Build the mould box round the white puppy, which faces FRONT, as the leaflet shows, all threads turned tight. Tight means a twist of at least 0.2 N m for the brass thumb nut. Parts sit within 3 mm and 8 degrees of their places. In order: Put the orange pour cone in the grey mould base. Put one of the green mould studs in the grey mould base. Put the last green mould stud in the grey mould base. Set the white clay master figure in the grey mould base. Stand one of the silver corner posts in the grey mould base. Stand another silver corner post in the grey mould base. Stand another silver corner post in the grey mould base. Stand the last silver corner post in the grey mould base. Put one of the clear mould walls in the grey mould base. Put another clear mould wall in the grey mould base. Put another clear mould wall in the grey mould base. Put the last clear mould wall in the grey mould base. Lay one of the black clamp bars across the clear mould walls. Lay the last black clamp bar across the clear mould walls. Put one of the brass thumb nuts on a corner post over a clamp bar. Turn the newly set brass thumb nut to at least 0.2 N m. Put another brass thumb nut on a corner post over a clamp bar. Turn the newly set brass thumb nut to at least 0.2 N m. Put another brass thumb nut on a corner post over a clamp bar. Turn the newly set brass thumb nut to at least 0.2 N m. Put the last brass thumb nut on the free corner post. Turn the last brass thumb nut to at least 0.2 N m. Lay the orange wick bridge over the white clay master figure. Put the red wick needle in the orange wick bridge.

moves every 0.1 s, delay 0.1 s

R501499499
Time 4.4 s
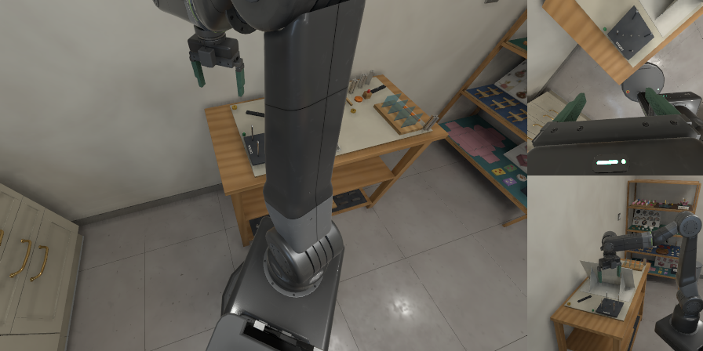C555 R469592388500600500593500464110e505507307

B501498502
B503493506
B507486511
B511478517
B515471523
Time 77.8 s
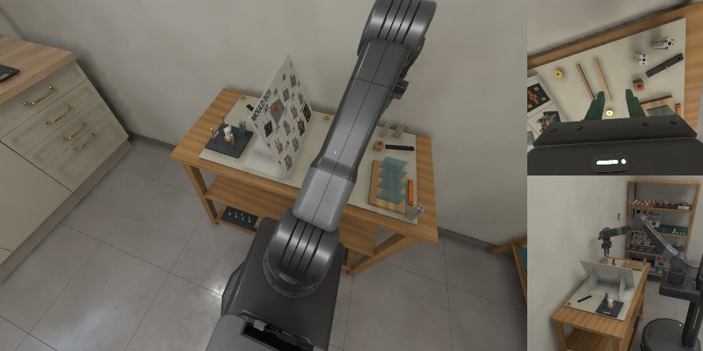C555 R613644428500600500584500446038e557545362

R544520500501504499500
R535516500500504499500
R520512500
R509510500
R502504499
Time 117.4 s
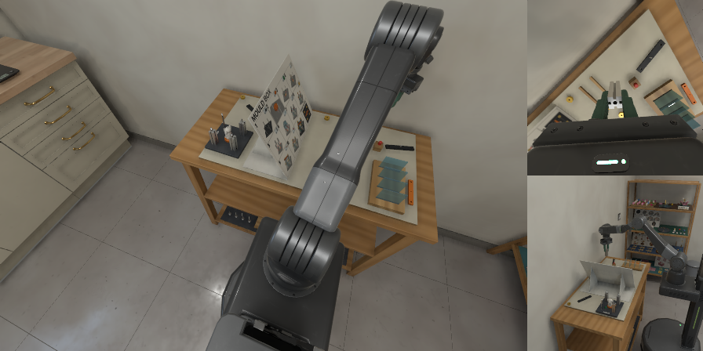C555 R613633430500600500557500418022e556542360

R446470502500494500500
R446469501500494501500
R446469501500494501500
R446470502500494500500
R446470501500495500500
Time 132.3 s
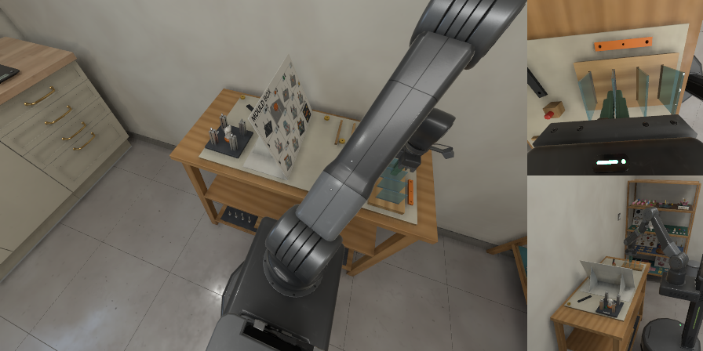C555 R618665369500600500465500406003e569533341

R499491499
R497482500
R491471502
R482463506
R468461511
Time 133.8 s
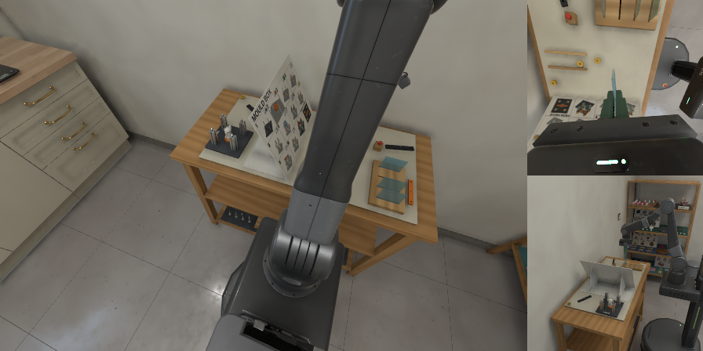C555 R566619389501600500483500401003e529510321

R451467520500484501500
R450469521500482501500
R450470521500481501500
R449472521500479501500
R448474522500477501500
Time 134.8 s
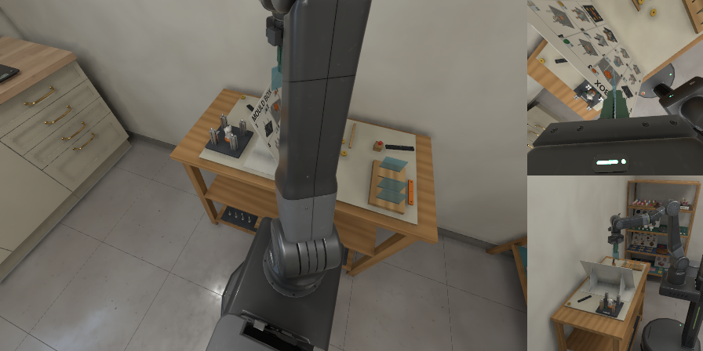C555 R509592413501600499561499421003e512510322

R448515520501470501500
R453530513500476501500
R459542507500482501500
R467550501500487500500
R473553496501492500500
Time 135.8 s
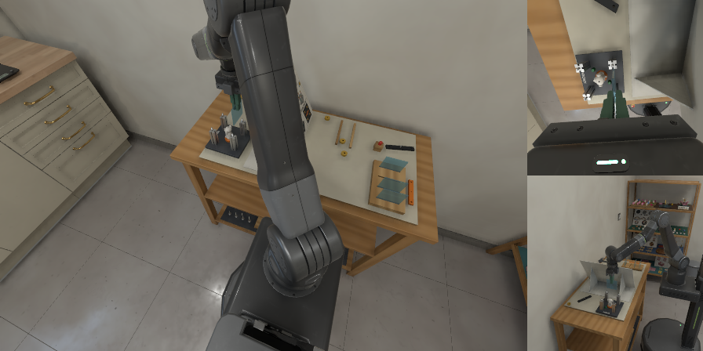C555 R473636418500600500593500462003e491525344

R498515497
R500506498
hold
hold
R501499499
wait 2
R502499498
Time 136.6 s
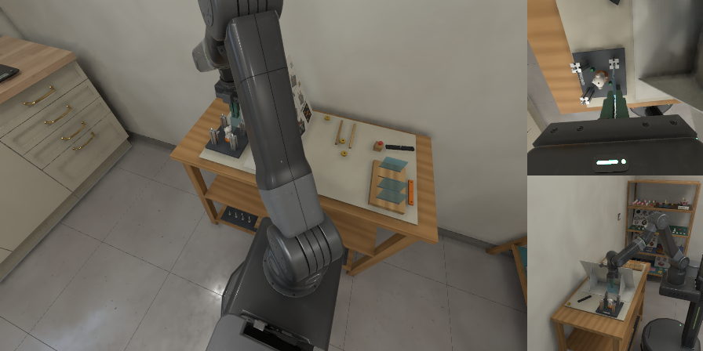C555 R472641417500600500593500462003e490526345

hold
hold
R501499499
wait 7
R501500499
R501502499500499500500
R500503499
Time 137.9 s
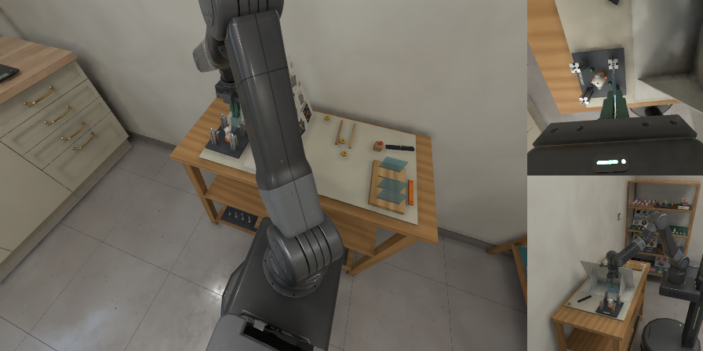C555 R472641417500600500593500462003e490526346

R500504499
R501504498
R501504498
R500503499
R500504499
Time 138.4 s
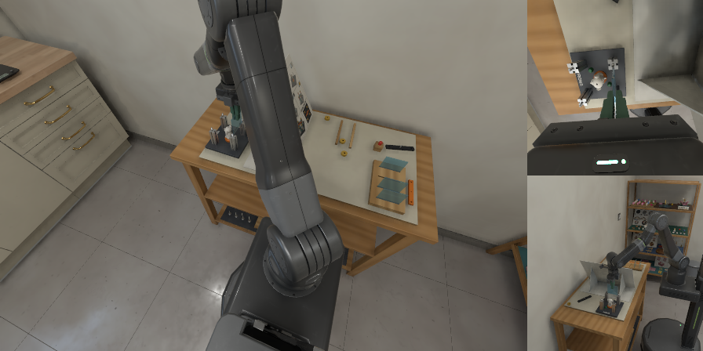C555 R472644417500600500593500463003e489527347

R501504499
R501504499
R501502499
hold
hold
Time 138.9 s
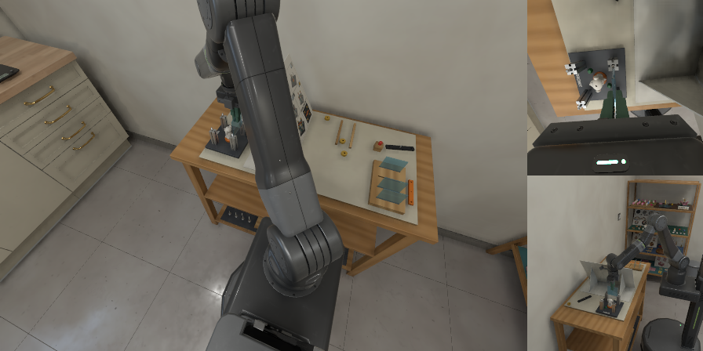C555 R472646417500600500593500463003e489528348

R500508499
R500517499
R500524499
R501527498
R501525498
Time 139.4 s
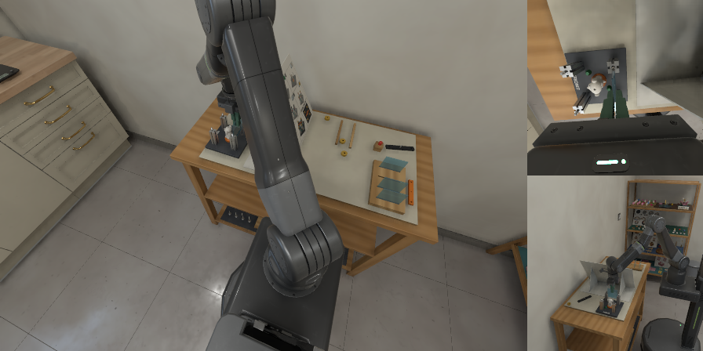C555 R472654417500600500593500463003e487532352

R501520499
R501513499
R500508499500500500511
R500504499
hold
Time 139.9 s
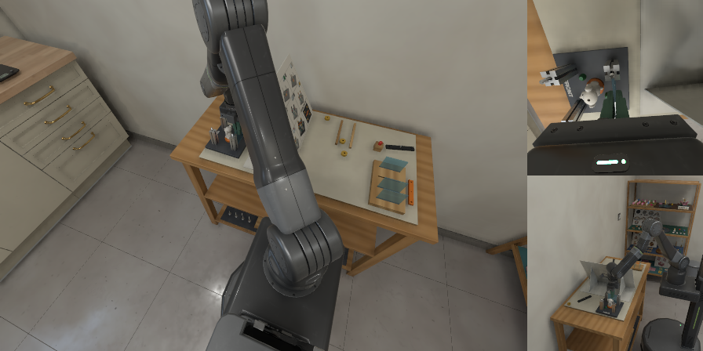C555 R472663417500600500593500463003e485536355

hold
hold
hold
hold
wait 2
R501490499
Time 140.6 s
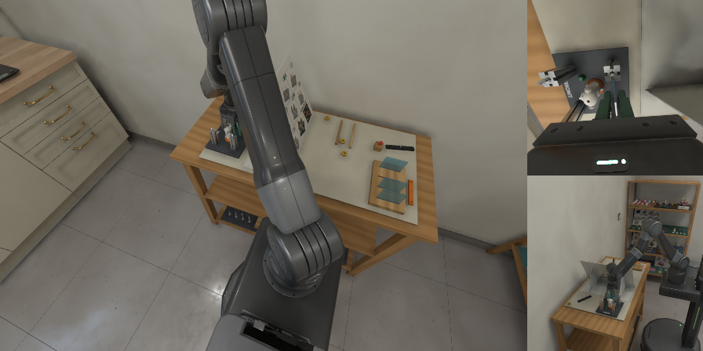C555 R472663417500600500593500463014e485536356

R501479499
R501463498
R500449499
R500440499
R501437498500499500508
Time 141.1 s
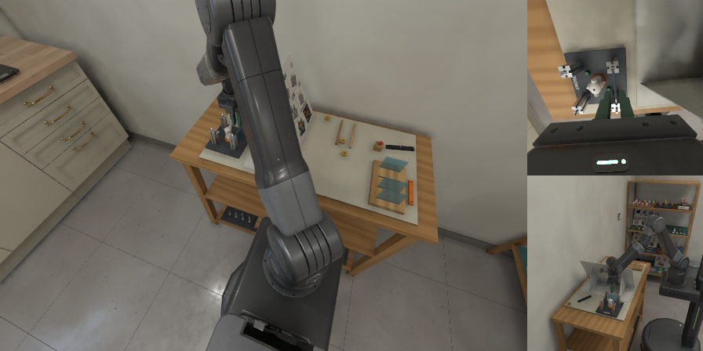C555 R472648417500600500593500463014e488529349

R502436498
R504437497500499500500
R513442494500496500500
R524449490500493500500
R537465484500489500500
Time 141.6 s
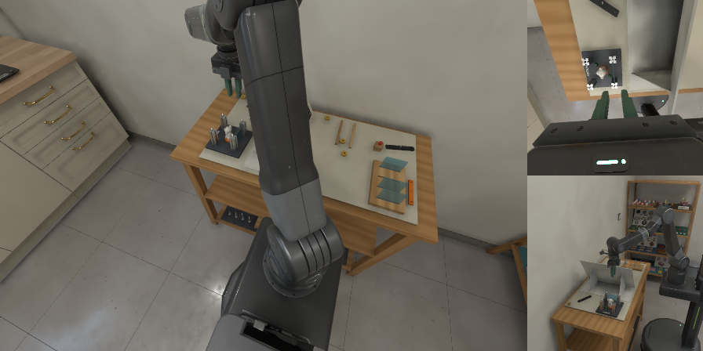C555 R475615416500600500594500466022e497517334

R548482479500485499500
R554499476499482499500
R556510475499482500500
R557515475500482500500
R558515475500482499500
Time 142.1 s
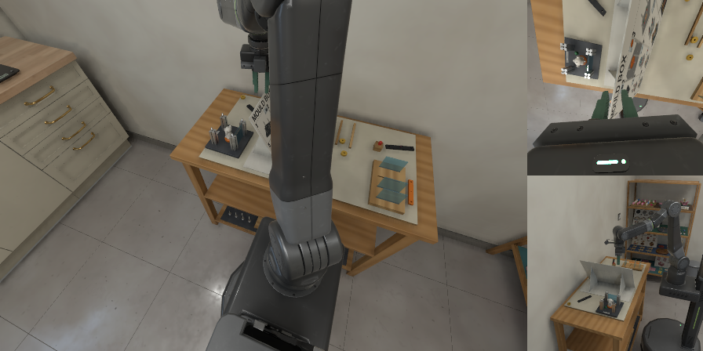C555 R500607405500600500600500494022e509510321

R557516475500482499500
R557516475500482499500
R557516475500482499500
R557516475500482500500
R557516476500482500500
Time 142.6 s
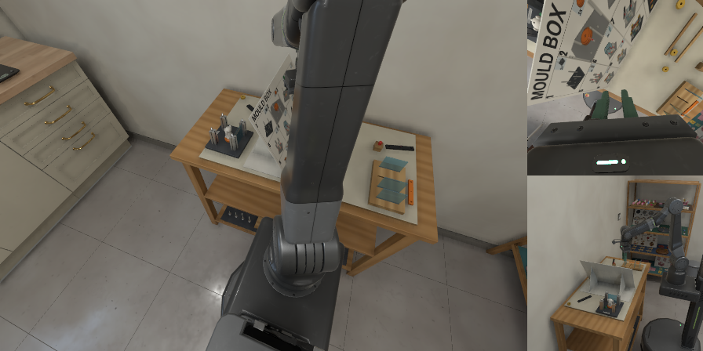C555 R531616392500600500596500528022e518508315

R557516476500482499500
R557517475500482499500
R557517475500482499500
R557516476500482499500
R557516476500481498500
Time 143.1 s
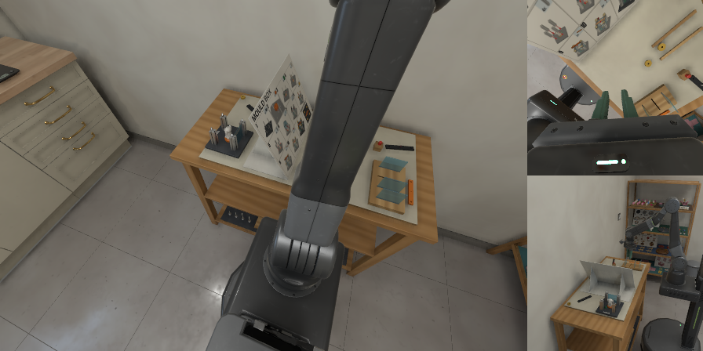C555 R561625379499600500581501558022e527508316

R557516476500481498500
R557517476500482499500
R557517476500482499500
R557517476500482499500
R553522478499483499500
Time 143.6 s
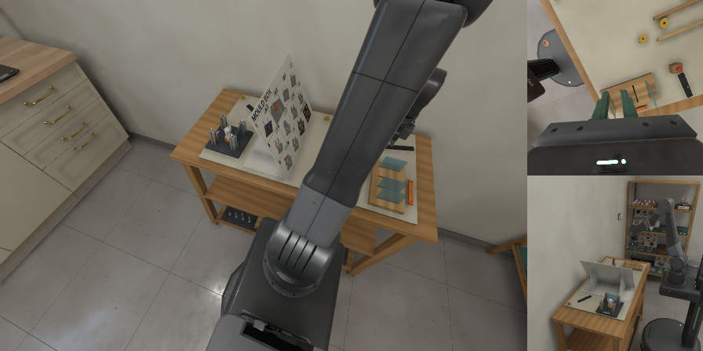C555 R592634366499600501556500583022e542512321

R547528480499485499500
R533533486500490499500
R519534492500494499500
R508527497
R502517499
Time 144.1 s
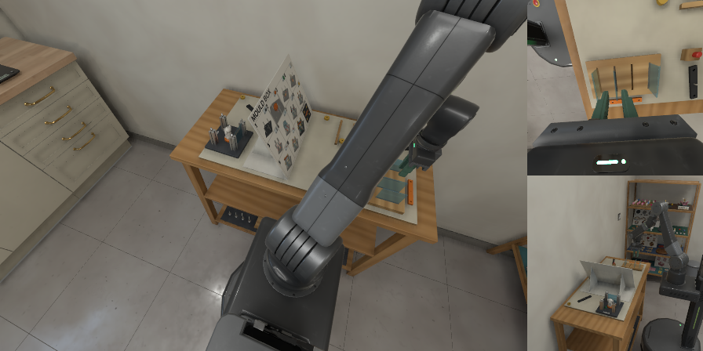C555 R613649357499600500536500593022e560521328

R499507500
hold
hold
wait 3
R498499500
hold
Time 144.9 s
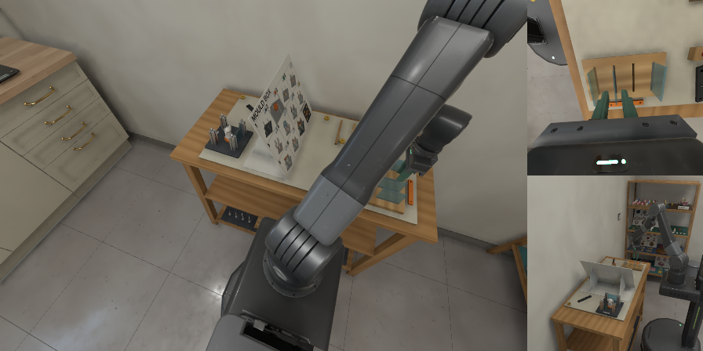C555 R614654357500600500535500594022e562523330

hold
hold
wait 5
R499507499
R499515499
R499521499
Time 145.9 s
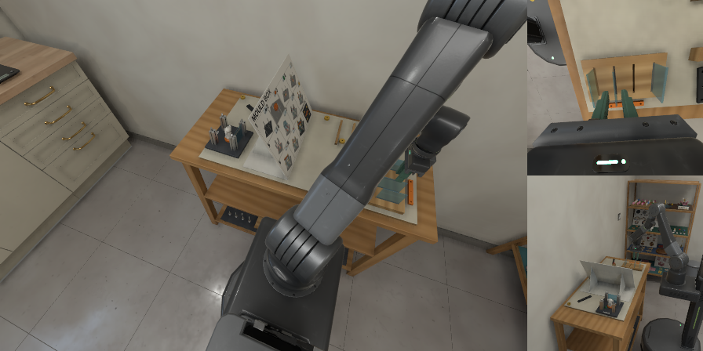C555 R614656357500600500535500594022e563524331

R499522499
R499518499
R499511500
R499504500
hold
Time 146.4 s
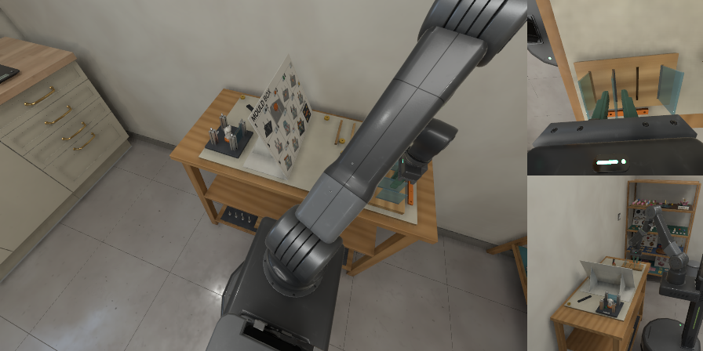C555 R613666357500600500535500594022e568529335

hold
R499499499500500500478
hold
hold
hold
hold
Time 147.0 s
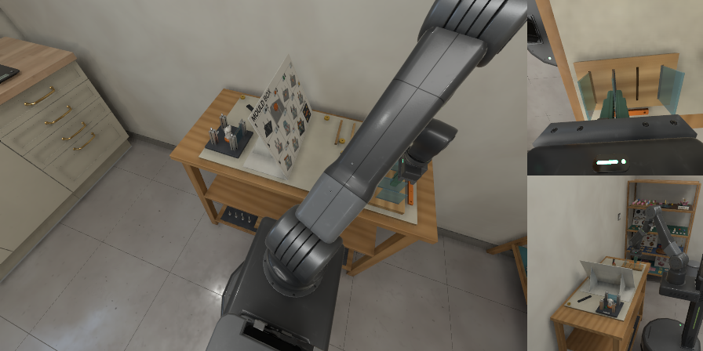C555 R614666357500600500535500594003e568529336

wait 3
R499491499
R497481500
R490470503
R480462507
R466461512
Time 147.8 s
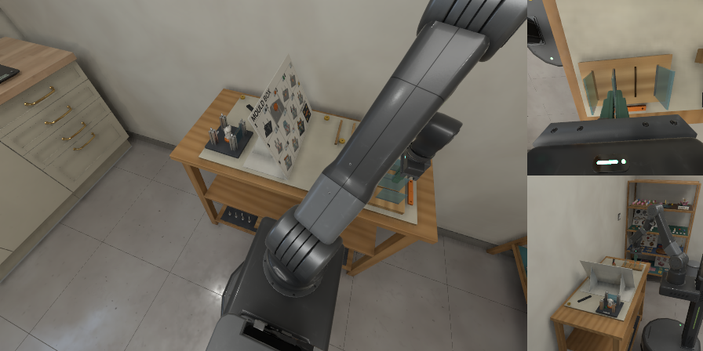C555 R612658358500600500535500594003e563525332

R454465517
R449467519
R449467519
R449466519
R448467519
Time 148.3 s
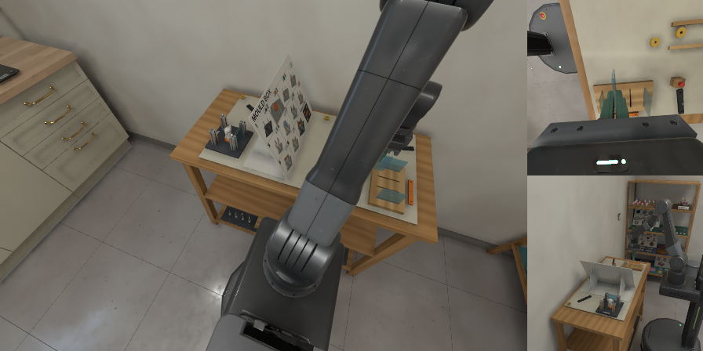C555 R586637368501600500535500594003e538511321

R448467520
R448468520
R448468520
R448468520
R448468520
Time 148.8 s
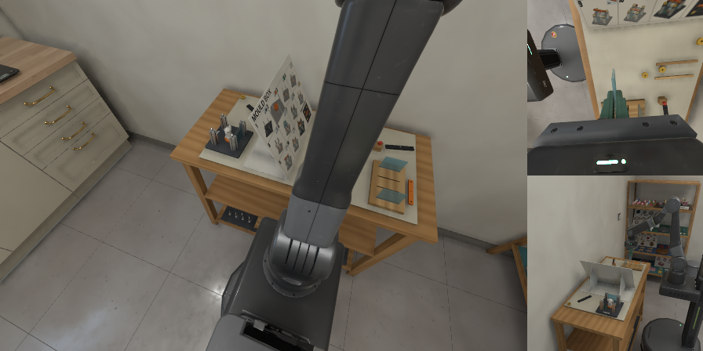C555 R561621377501600500535500594003e526507312

R448469521
R448470521
R448471521
R447472521
R445474521
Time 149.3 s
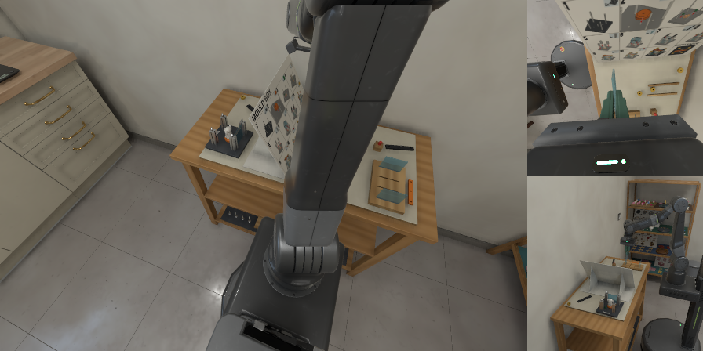C555 R533605389501600500535500594003e518506306

R444476522
R444479523
R443484523501501501500
R442490523
R442501522
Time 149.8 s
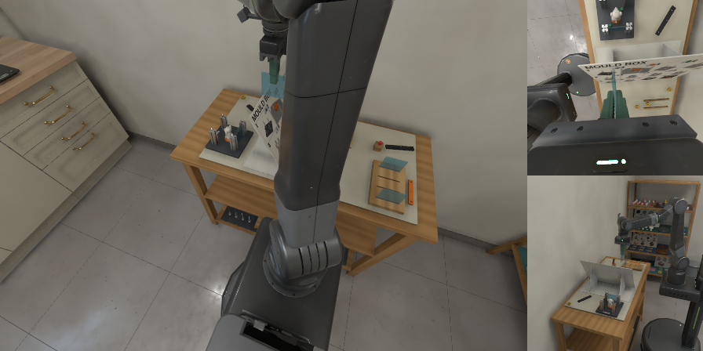C555 R503592400500600500536500593003e512507312

R444515520
R449531515
R456542511500501501500
R463550507
R467554505
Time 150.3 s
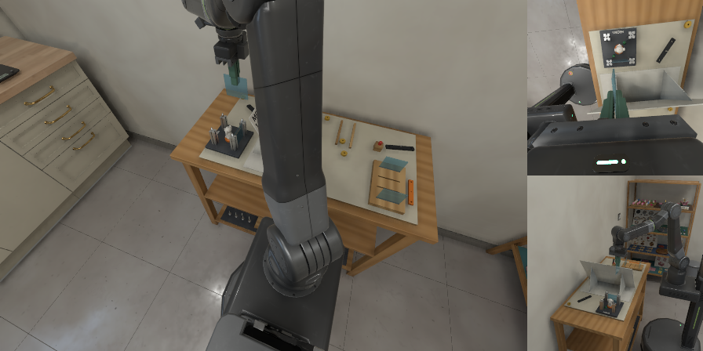C555 R474603409500600500536500593003e499513326

R472556502
R475556501
R480550500
R485540500
R492527499
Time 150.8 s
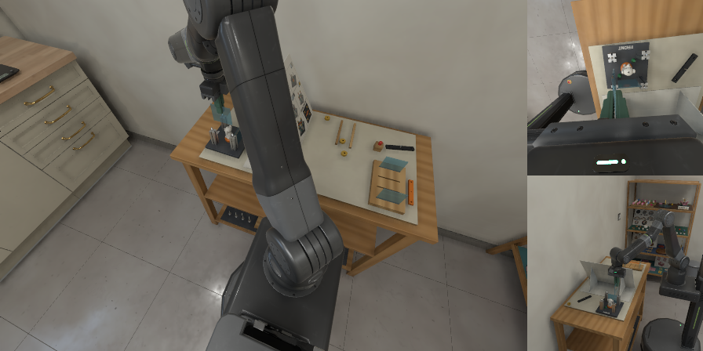C555 R459632411500600500537500593003e487523338

R497517499
R500508499
hold
hold
hold
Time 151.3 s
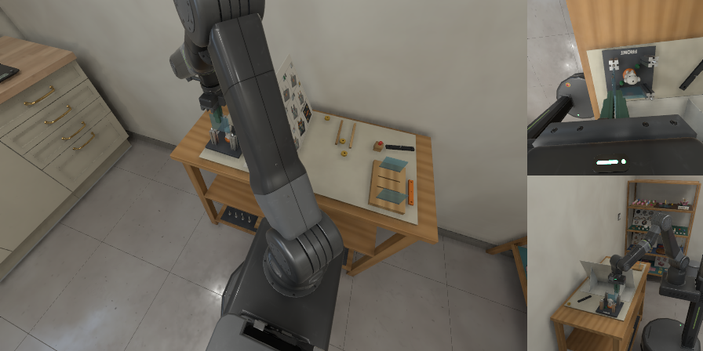C555 R457641411500600500537500593003e483526342

hold
R501499499
R502499499
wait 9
R501502498
R501504498500501500500
R501504499
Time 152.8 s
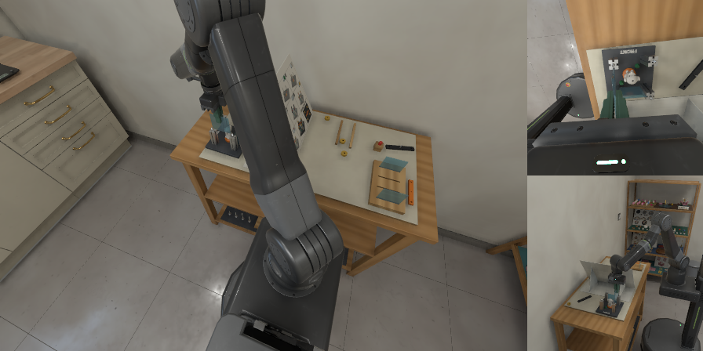C555 R457641411500600500537500593003e483526342

R501504499
R501504499
R501504499
R501504499
R501504499
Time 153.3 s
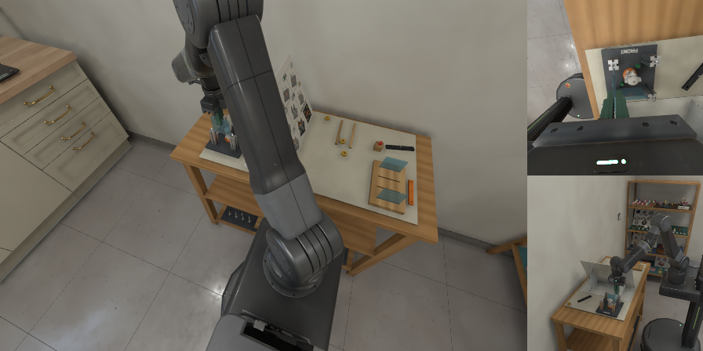C555 R458644411500600500538500593003e483527343

R501503499
R500502499
R500501499
hold
hold
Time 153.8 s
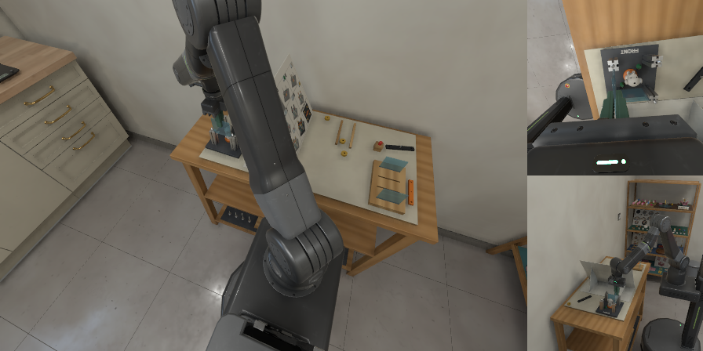C555 R457646411500600500538500593003e482528344

R501507499
R501516499
R501524499
R501527499
R501525499
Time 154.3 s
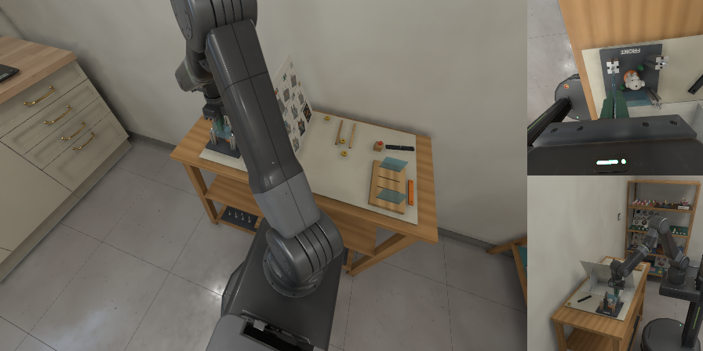C555 R458652411500600500538500593003e480531347

R500520499
R500514499
R500508499500500500511
R501504499
hold
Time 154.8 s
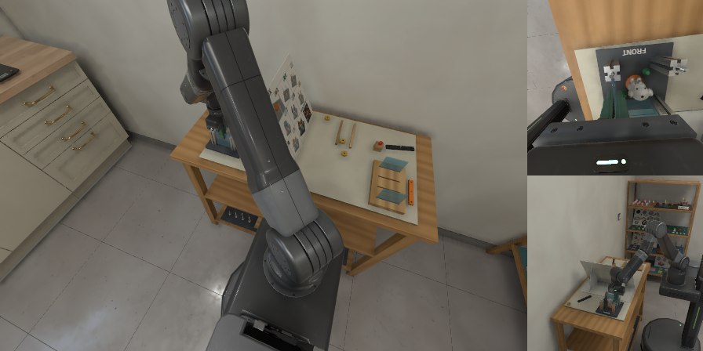C555 R458663411500600500538500593003e477536351

hold
hold
hold
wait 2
R501490499
R501479499
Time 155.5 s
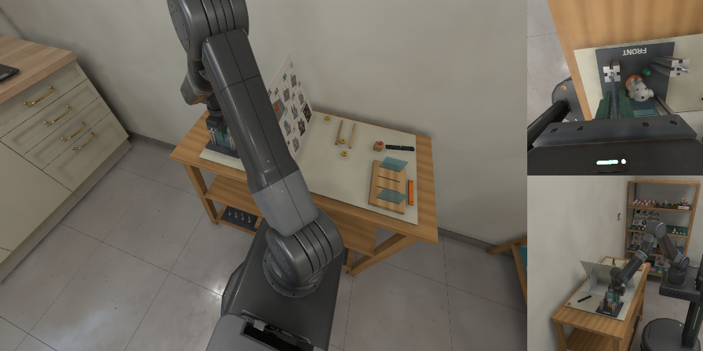C555 R458663411500600500538500593014e478535351

R502462498
R503448498
R509440497
R516440496500500500508
R525442495
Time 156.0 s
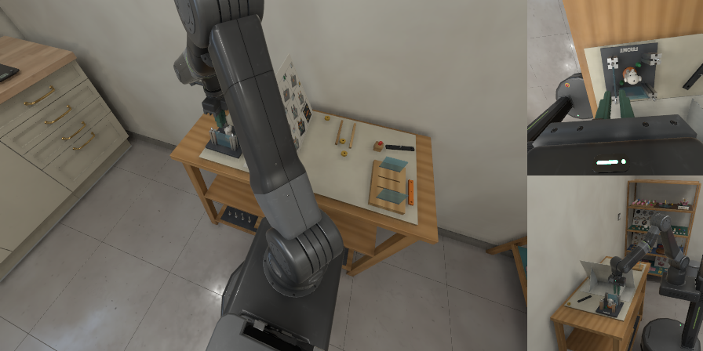C555 R459641410500600500538500593014e484525342

R533446493
R541452492
R547457491
R551462490
R554467489
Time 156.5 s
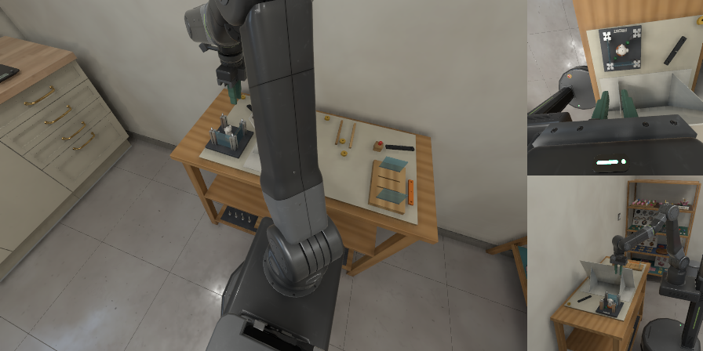C555 R478613407499600500538500593022e500513327

R557473488500499499500
R560478488
R562484488
R563491488
R563499488
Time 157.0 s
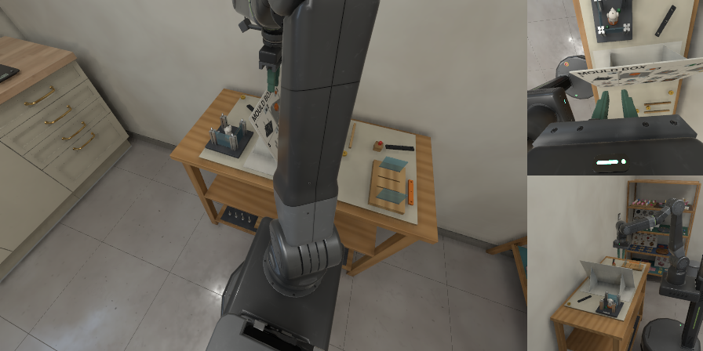C555 R509599401500600500537500593022e513508315

R563506488
R562513488
R561519489
R559525489
R558529489500499499500
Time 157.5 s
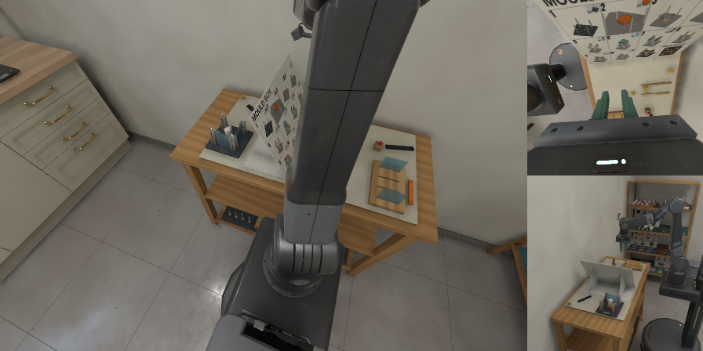C555 R542603395499600500537500593022e521507313

R557531489
R557531490
R556531490
R556531489
R557531489
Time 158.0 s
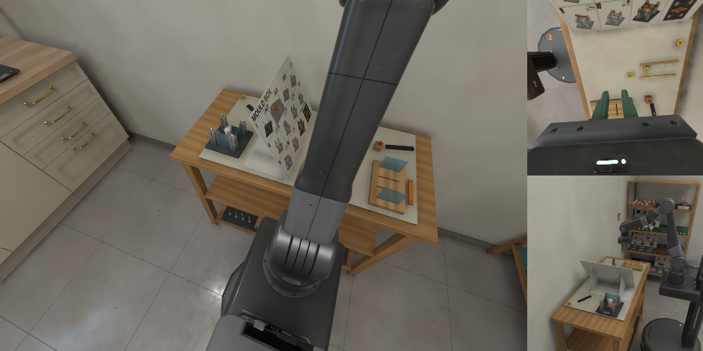C555 R576621389499600500536500593022e535512325

R557531489
R556531489
R556531490500499499500
R556531490
R553531490
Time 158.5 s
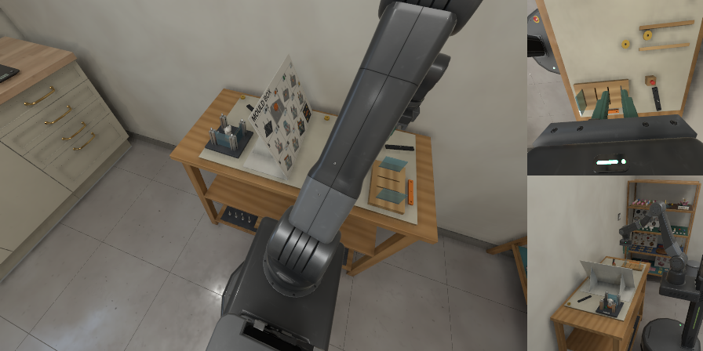C555 R603636384499600500535500594022e550520334

R541532491
R527532494
R513526497
R504517499
R500508499
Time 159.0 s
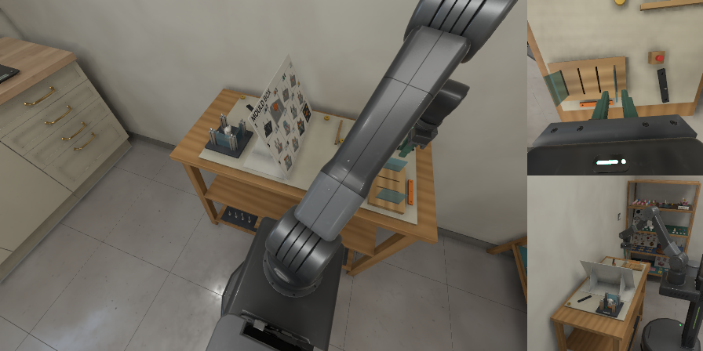C555 R622652380500600500535500594022e565531341

hold
hold
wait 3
R498499500
hold
hold
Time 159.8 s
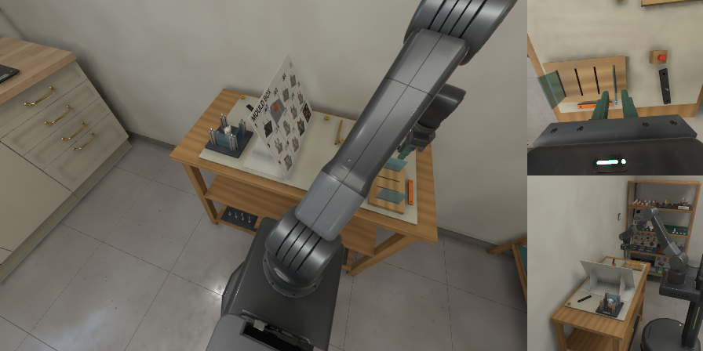C555 R622654380500600500535500594022e566532342

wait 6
R498507499
R498515499
R499521499
R499522500
R499518499
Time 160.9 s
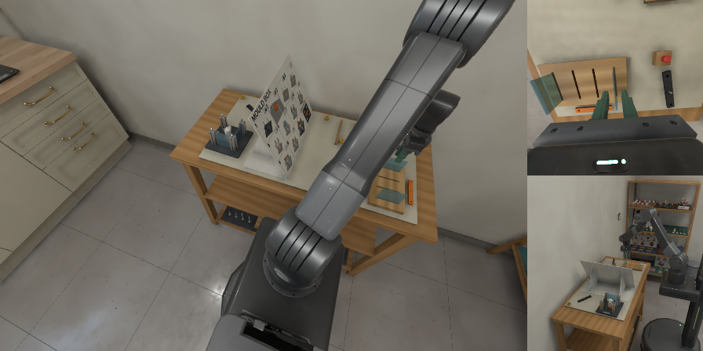C555 R622660380500600500535500594022e568535344

R499511499
R499504499
hold
hold
R499499500500500500478
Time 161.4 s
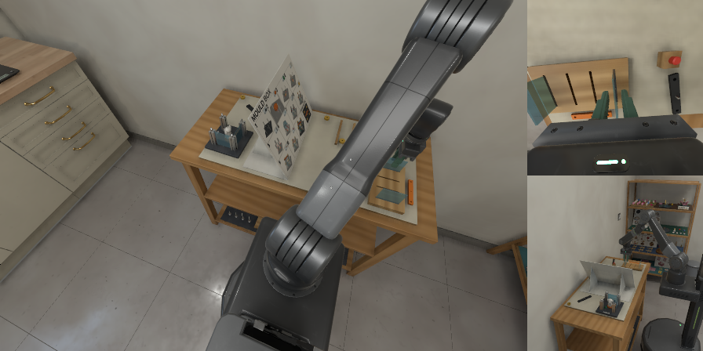C555 R622666380500600500535500594022e570538346

hold
hold
hold
hold
hold
R499491499
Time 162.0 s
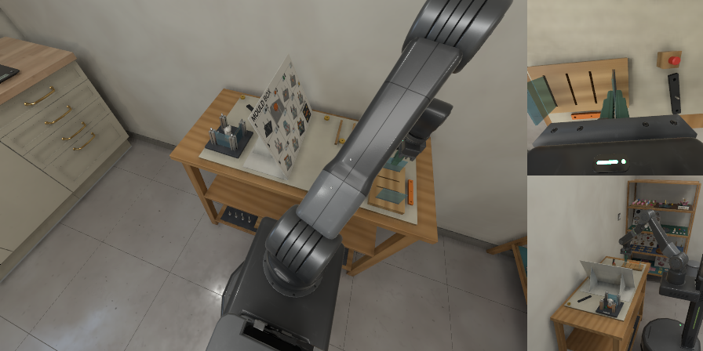C555 R622666380500600500535500594003e570538346

R498481500
R490470502
R478464506
R464462511
R454464514
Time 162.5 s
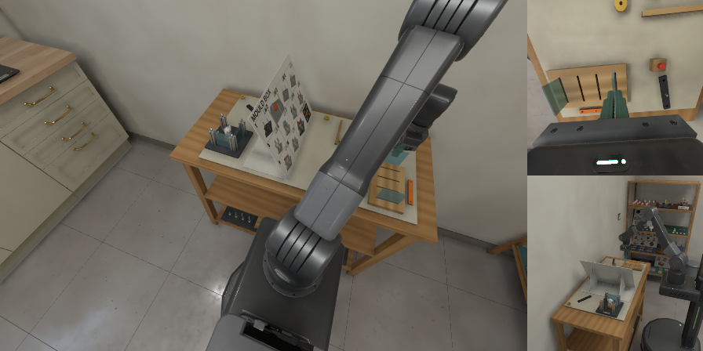C555 R616652382500600500535500594003e564531342

R449465516
R448466516500501501500
R448466516
R448466517
R448466517
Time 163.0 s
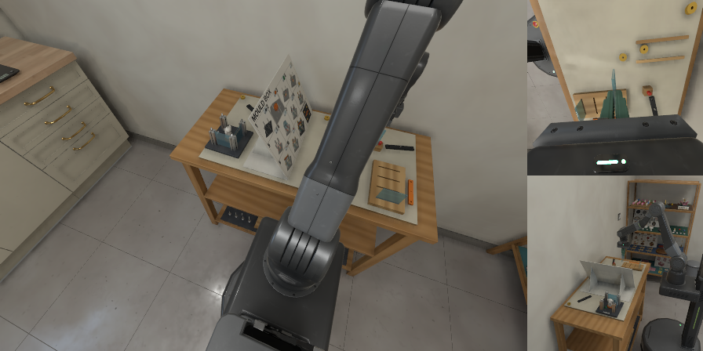C555 R589633391500600500536500593003e544519335

R448467517
R448468517
R447469518
R447469518
R447469518
